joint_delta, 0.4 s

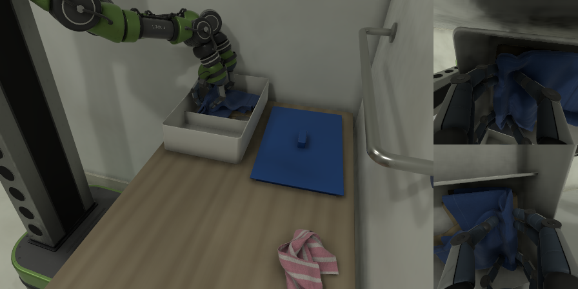R joints -55 35 41 -23 -59 -116, 423 262 58, -23 5 -97, -97 -3 23, 24, tips 0 -21 146, 12 20 146, -12 20 146. L joints 24 -5 96 8 -66 155, 420 378 59, -23 5 -97, 97 4 -23, 24, tips 0 22 146, 12 -19 147, -12 -19 146. Torso joints 675. Base. Camera 785 -626 574, -28 76 -58, 94 34 -1

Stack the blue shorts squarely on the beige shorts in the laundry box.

R502493530508480482483t500512496i500491497m500491497 L498502515499484504492t500496499i500503499m500501499 B500500500
